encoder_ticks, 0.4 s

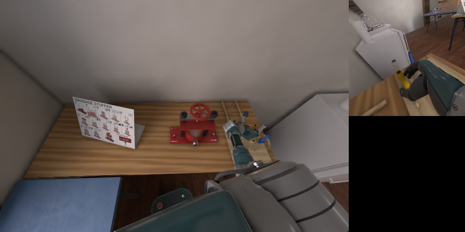R joints 2 25 16 59 -39 -70 167, 330 -651 85, 37 -69 -63, -89 -46 -1, 35, tips 15 22 124, 24 72 125, 6 72 125, -10 40 65, -22 39 59. Torso joints 900. Base. Camera 119 -29 840, 53 -18 -83, -33 -94 0
2069,2331,2235,2717,1605,1246,3947,35,15,22,124,24,72,125,6,72,125,-10,40,65,-22,39,59,900,0,0,2048

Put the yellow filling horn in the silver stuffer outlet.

2061,2342,2246,2716,1619,1267,3939,35,15,23,124,24,72,125,6,72,125,-10,40,66,-21,39,59,900,0,0,2048
